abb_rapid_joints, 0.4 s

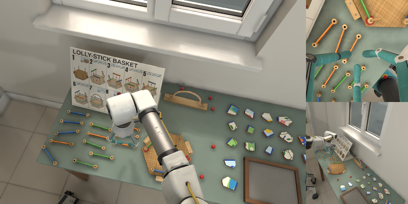R joints 62 40 -80 84 -110 81 33, 524 -163 109, -2 -1 -100, -98 -19 2, 27, tips 0 -20 199, 17 10 199, -17 10 200. Torso joints 457. Base. Camera 287 -320 972, 46 12 -88, 36 -93 6
MoveAbsJ [62.4,39.9,-79.8,84.3,-110.5,81.5,33.1], vmax, fine, tool0;
g_MoveTo 26.8;
Set_thumb [0.0,-19.8,199.5];
Set_index [17.1,9.7,199.4];
Set_middle [-17.1,10.3,199.9];
Set_torso [456.5];
Set_base [0.0,0.0,0.0];

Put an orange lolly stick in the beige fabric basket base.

MoveAbsJ [57.9,35.6,-81.0,77.6,-113.8,74.8,31.7], vmax, fine, tool0;
g_MoveTo 26.9;
Set_thumb [0.0,-20.5,199.7];
Set_index [16.4,9.5,199.7];
Set_middle [-16.9,10.4,199.9];
Set_base [0.0,0.1,0.0];
